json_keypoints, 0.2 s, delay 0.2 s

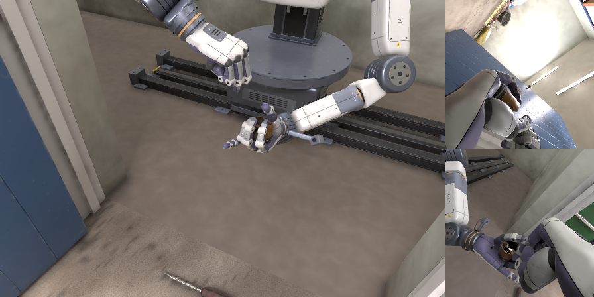R 568 24 409, -5 20 -98, -2 98 20, 0, tips 21 44 80, 17 47 124, 6 44 74, -10 40 67, -22 38 60. L 596 94 375, 35 -10 93, -93 10 36, 15, tips 15 -27 124, 22 -52 99, 3 -61 115, -12 -51 95, -37 -120 88. Base. Camera 1093 230 746, -68 -30 -67, -41 91 1
{"right": {"points": [573.8, 0.5, 526.6, 568.2, 14.7, 407.1, 567.8, 34.3, 411.1], "thumb": [20.8, 44.4, 80.4], "index": [17.4, 46.6, 124.1], "middle": [5.8, 43.8, 74.4], "ring": [-10.3, 39.9, 66.6], "little": [-22.2, 38.4, 59.9]}, "left": {"points": [554.6, 106.3, 262.7, 580.2, 95.5, 380.7, 612.3, 91.9, 368.3], "thumb": [15.1, -27.0, 123.8], "index": [21.9, -52.3, 99.1], "middle": [3.2, -60.8, 115.1], "ring": [-11.6, -51.0, 95.3], "little": [-36.7, -120.4, 87.9]}, "base": [0.0, 0.0, 0.000]}

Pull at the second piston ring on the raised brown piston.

{"right": {"points": [547.6, -30.4, 504.2, 556.7, 12.0, 391.9, 557.6, 30.1, 400.5], "thumb": [21.1, 44.1, 80.9], "index": [17.3, 47.3, 124.2], "middle": [6.0, 43.7, 75.2], "ring": [-10.2, 39.9, 66.5], "little": [-22.1, 38.4, 59.8]}, "left": {"points": [554.6, 106.0, 263.0, 587.0, 94.7, 378.5, 605.5, 92.6, 371.3], "thumb": [14.3, -32.1, 122.9], "index": [21.7, -51.5, 98.2], "middle": [3.3, -60.4, 115.0], "ring": [-11.3, -47.7, 90.8], "little": [-36.6, -120.4, 87.8]}}
